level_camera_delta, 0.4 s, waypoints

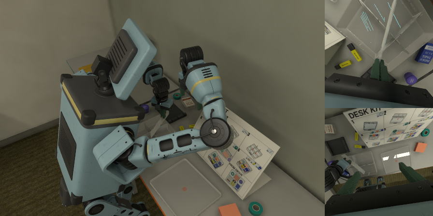R 83 632 792, 0 100 0, 53 0 -85, 110. L -50 884 977, 0 100 0, -88 0 47, 1. Base. Camera 1012, -4 65 76, 100 6 0

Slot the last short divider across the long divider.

R500500500 L506506419500555501499 B500500500
